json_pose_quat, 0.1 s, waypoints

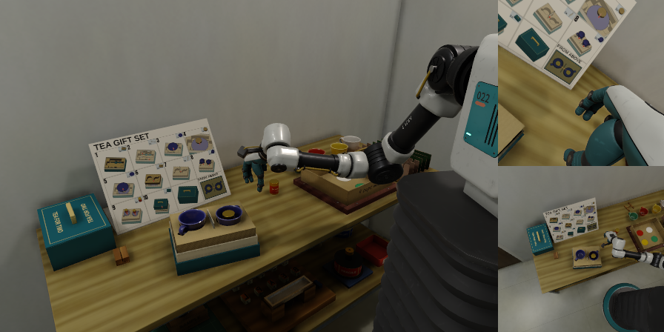R 423 -483 129, 2 -3 -100, 41 -91 3, 51, tips 15 13 124, 24 80 125, 6 80 125, -10 40 66, -21 39 60. Base. Camera 502 514 673, -6 -90 -43, -100 8 -3
{"arm": {"position": [0.423, -0.483, 0.129], "rotation": [0.017, 0.977, 0.212, 0.004], "gripper": 0.051, "thumb": [0.015, 0.013, 0.124], "index": [0.024, 0.080, 0.125], "middle": [0.006, 0.080, 0.125], "ring": [-0.010, 0.040, 0.066], "little": [-0.021, 0.039, 0.060]}, "base": [0.000, 0.000, 0.000]}

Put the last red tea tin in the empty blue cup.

{"arm": {"position": [0.373, -0.568, 0.109], "rotation": [0.019, 0.998, 0.062, 0.002], "thumb": [0.015, 0.014, 0.124], "little": [-0.021, 0.039, 0.059]}}
